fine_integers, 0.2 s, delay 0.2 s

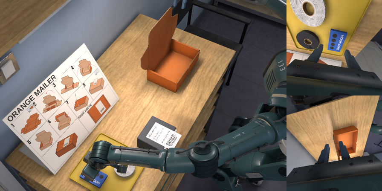R 621 -189 227, -7 26 -96, -100 0 7, 30. L 545 609 66, 29 0 -96, -2 100 0, 68. Base. Camera 160 909 1143, 30 -51 -81, -86 -51 0
62135,-18945,22716,-21052,21189,3497,3047,54519,60900,6602,-260,28512,-22,6784,0,0,0

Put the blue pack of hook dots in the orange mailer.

62109,-18980,22711,-21051,21186,3504,3047,54733,61148,5409,-382,28497,51,6783,-17,0,1
